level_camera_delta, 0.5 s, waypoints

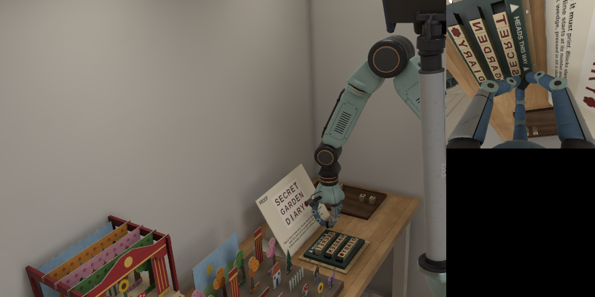R 259 877 1373, 0 100 0, -20 0 98, 13, tips 0 -8 146, 17 9 146, -15 7 146. Base. Camera 943, -4 39 92, 99 10 0

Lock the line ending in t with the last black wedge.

R442508405499586500487t500503499i494497497m506498497
